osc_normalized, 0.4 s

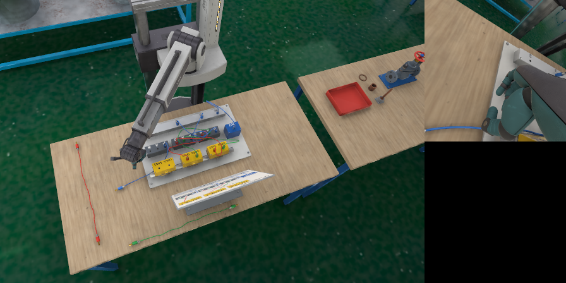R 451 -412 886, 31 -9 -95, -89 32 -32, 9, tips 18 28 104, 18 68 105, 6 36 87, -8 32 78, -18 32 71. Base. Camera 1042 -350 2276, -37 23 -90, 36 93 9

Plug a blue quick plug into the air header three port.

[0.214, -0.269, -0.128, -0.367, 0.298, 0.327, 0.80, 0.000, 0.000, 0.000, 0.000, 0.000, 0.000, 0.000, 0.000, 0.000, 0.000, 0.000, 0.000, 0.000, 0.000, 0.000, 0.000, 0.000, 0.000]
